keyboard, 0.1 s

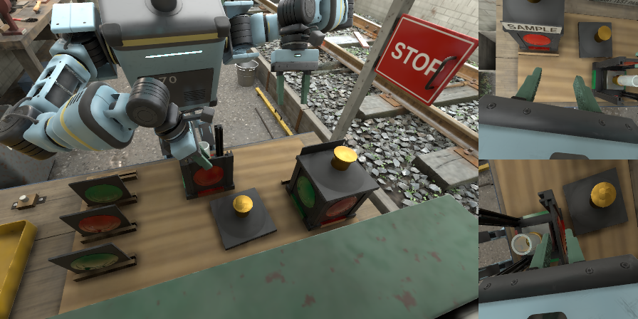R -73 420 382, 43 90 13, 29 -1 -96, 24. L 155 317 517, 6 87 -50, -99 0 -12, 55. Base. Camera 578, 3 73 68, 100 -3 0

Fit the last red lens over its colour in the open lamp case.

R> r4 s1
